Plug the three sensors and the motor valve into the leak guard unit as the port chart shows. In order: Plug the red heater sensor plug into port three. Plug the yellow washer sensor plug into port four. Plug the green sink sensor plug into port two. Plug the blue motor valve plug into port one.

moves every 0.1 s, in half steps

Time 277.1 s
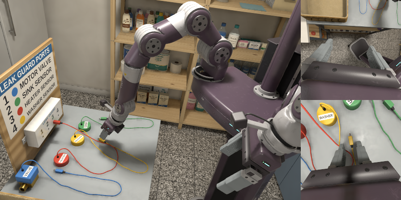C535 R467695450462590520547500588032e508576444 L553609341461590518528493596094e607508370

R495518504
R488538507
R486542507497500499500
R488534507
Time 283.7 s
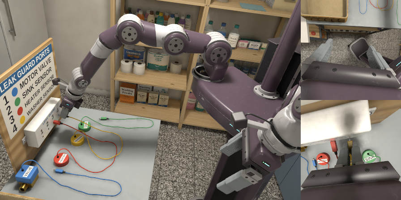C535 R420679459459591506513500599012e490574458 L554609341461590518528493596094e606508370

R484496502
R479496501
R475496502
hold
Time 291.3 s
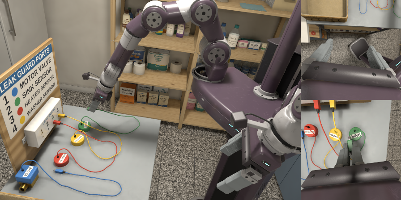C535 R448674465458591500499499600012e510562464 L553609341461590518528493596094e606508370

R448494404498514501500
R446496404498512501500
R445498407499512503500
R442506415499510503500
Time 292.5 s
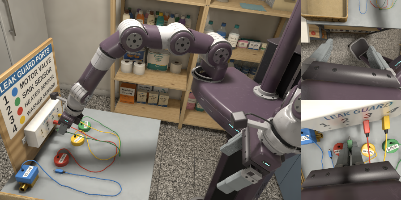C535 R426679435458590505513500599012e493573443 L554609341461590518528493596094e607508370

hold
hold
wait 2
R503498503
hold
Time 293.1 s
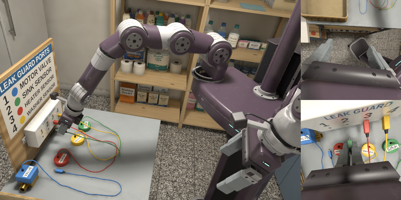C535 R426679435458590505513500599012e493573443 L554609341461590518528493596094e607508370

hold
hold
R488496502
R474494505
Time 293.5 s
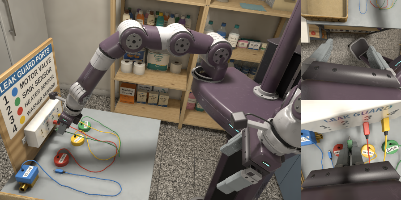C535 R424679435458591505513500599012e493574443 L554609341461590518528493596094e606508370

R470496505
R474498503
R480498503
R486496503
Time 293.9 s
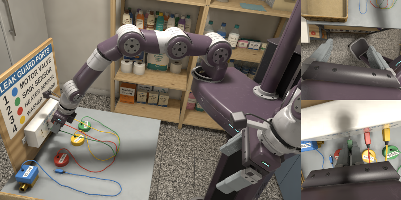C535 R419679436458591505513500599012e492578444 L553609341461590518528493596094e607508370

R488496502
R486494503
R484494504
R481494505
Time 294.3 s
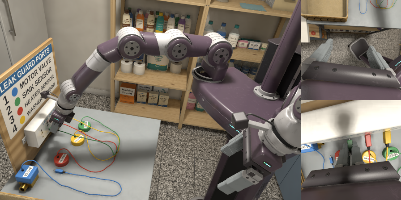C535 R417679436459591505513500599012e491580445 L554609341461590518528493596094e607508370

R479494506
R476494504
hold
hold
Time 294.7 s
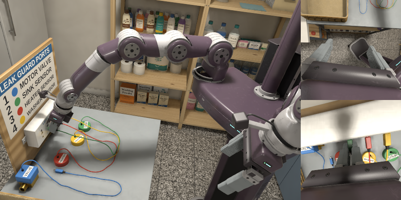C535 R416679436460591505513500599012e491582445 L554609341461590518528493596094e606508370

R492496503
R498496501
R503496501
R504496501
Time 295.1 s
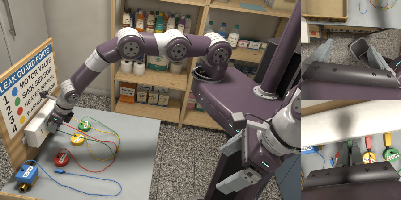C535 R416679436458591505513500599012e491581445 L553609341461590518528493596094e606508370

R506496500
hold
hold
R504496501500500500520
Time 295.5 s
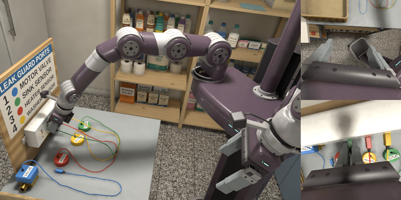C535 R416679436458590505513500599014e491580445 L553609341461590518528493596094e607507370

hold
hold
hold
R504498501
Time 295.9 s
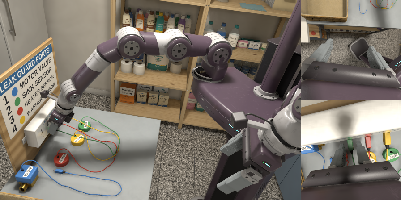C535 R417679436458590505513500599032e491580445 L554609341461590518528493596094e607507370

R516484498
R530472489
R540472464501500502500
R548484438501500504500
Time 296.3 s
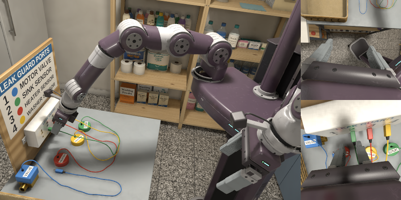C535 R423675431457590505513500599032e493573442 L554609341461590518528493596094e607507370

R544502422502502506500
R537520414502500506500
R532538416502500506500
R528548424500500506500
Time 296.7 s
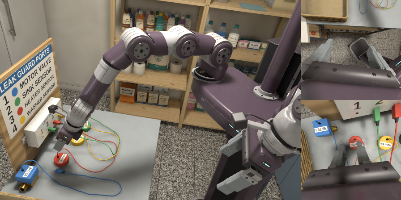C535 R430681413453588507513499599032e497575430 L553609341461590518528493596094e606508370

R523560441501500508500
R517564458501500508500
R510554475
R507540489499498503500
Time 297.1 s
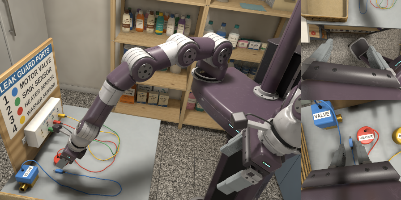C535 R433692405450586508513499599032e500589423 L554609341461590518528493596094e607508370

R503520497
hold
hold
hold
R494518502500502500493
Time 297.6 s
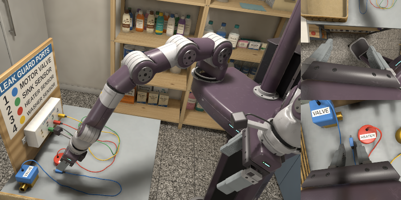C535 R433695405449586507513500599032e501591423 L554609341461590518528493596094e607508370

R488538502
R487544505498502501500
R486536503
R492526503
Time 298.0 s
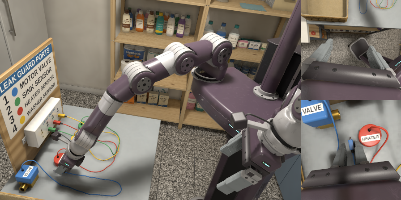C535 R430702405449586507514500599025e501603424 L553609341461590518528493596094e607508370

R498516501
R500510500
R503508501
R501504502
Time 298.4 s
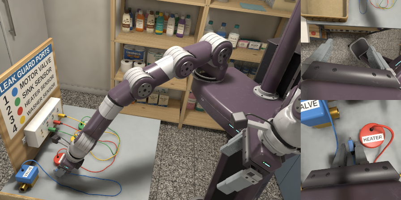C535 R430706405449586507514500599025e502607425 L554609341461590518528493596094e607508370

R501504502
hold
hold
hold
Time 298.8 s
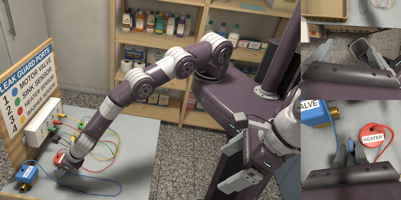C535 R430706405449586507514500599025e502608425 L554609341461590518528493596094e606508370

R501500502500500500497
R501498502500500500475
hold
hold
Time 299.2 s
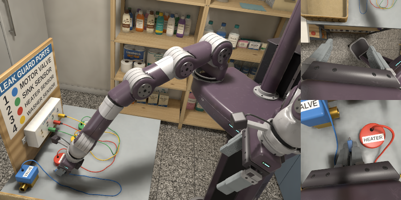C535 R429706405449586507514500599012e502607425 L553609341461590518528493596094e606508370

R503496503
R503494503
R503476503
R504454505
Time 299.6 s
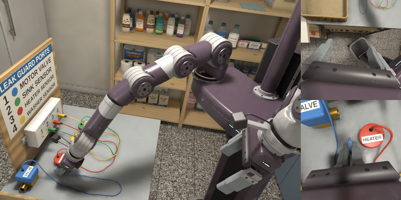C535 R430706405449586507514500599012e501605425 L553609341461590518528493596094e607508370

R503426508
R503410514
R500404530502500499500
R497410546
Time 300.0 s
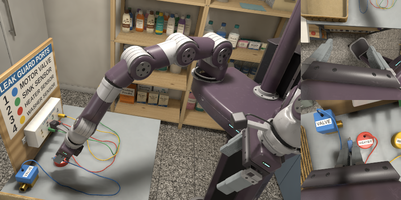C535 R429687408448585507514500599012e499585426 L554609341461590518528493596094e607508370

R491438565
R485466578500498500500
R481488564500498500500
R480496539
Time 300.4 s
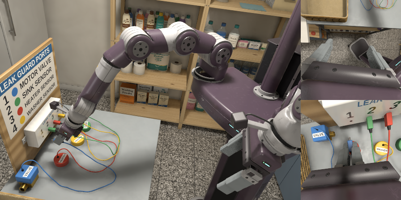C535 R426679421449585506512500599012e497576434 L554609341461590518528493596094e606508370

R487500517
hold
R503496501
hold
